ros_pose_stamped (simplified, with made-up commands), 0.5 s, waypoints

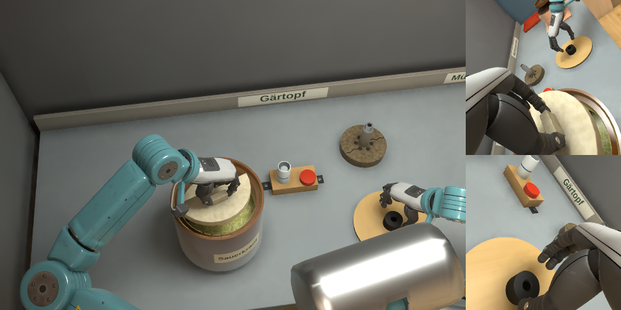R 454 -238 68, 0 0 -100, 91 42 0, 55, tips 15 12 124, 21 82 126, 4 82 125. L 456 186 270, 0 0 -100, -34 94 0, 18, tips 17 -24 124, 17 -68 126, 6 -45 63. Base. Camera -90 213 1267, 54 -6 -84, -14 -99 -2
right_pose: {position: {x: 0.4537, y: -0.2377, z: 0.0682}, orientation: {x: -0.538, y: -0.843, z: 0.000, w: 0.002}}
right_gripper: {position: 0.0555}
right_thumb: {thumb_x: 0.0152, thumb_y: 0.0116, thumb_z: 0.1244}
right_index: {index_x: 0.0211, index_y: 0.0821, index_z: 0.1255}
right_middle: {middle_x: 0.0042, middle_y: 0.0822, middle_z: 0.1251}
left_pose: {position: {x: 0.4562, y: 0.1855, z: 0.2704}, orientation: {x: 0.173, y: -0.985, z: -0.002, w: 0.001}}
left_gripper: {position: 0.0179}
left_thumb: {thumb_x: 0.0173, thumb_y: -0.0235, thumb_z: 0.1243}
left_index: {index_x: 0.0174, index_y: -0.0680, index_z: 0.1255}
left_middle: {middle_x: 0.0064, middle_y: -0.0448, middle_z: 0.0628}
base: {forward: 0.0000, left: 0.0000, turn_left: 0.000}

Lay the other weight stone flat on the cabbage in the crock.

right_pose: {position: {x: 0.4534, y: -0.2369, z: 0.0691}, orientation: {x: -0.538, y: -0.843, z: -0.001, w: 0.002}}
right_gripper: {position: 0.0558}
right_thumb: {thumb_x: 0.0153, thumb_y: 0.0113, thumb_z: 0.1244}
right_index: {index_x: 0.0211, index_y: 0.0823, index_z: 0.1255}
right_middle: {middle_x: 0.0042, middle_y: 0.0820, middle_z: 0.1251}
left_pose: {position: {x: 0.4563, y: 0.1753, z: 0.2570}, orientation: {x: 0.161, y: -0.987, z: -0.001, w: 0.001}}
left_gripper: {position: 0.0025}
left_thumb: {thumb_x: 0.0200, thumb_y: -0.0503, thumb_z: 0.1154}
left_index: {index_x: 0.0194, index_y: -0.0426, index_z: 0.1163}
left_middle: {middle_x: 0.0065, middle_y: -0.0448, middle_z: 0.0627}
base: {forward: 0.0001, left: -0.0001, turn_left: 0.000}
